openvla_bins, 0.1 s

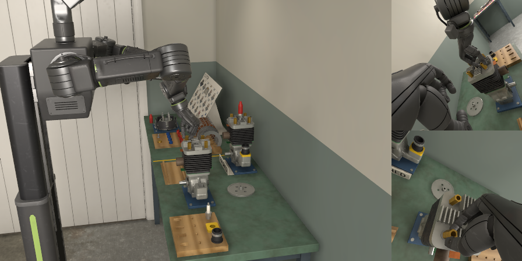R -32 23 1539, -22 90 38, 95 28 -11, 2, tips 12 28 104, 15 49 105, 6 37 53, -8 36 47, -18 35 43. L -75 -114 1693, 18 98 8, -50 3 86, 18, tips 14 -18 90, 14 -60 91, 5 -36 62, -8 -34 55, -18 -32 50. Base. Camera 776, -2 -94 -34

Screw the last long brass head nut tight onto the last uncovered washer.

128 128 129 128 138 131 1 126 122 131 127 135 131 128 128 128 128 128 128 128 128 128 128 128 128 128 128 128 58 128 128 128 128 128 128 128 128 128 128 128 128 128 128 128 128 128 128
